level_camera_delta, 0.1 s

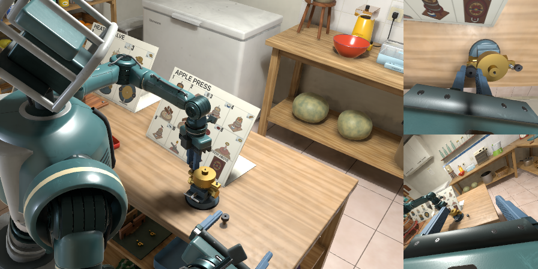R 120 592 544, 52 18 83, 78 28 -55, 110. L 34 825 1066, 0 100 0, 60 0 -80, 23. Base. Camera 949, 4 55 83, 100 -8 0

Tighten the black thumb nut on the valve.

R500500500 L500499500500505500477 B500500500
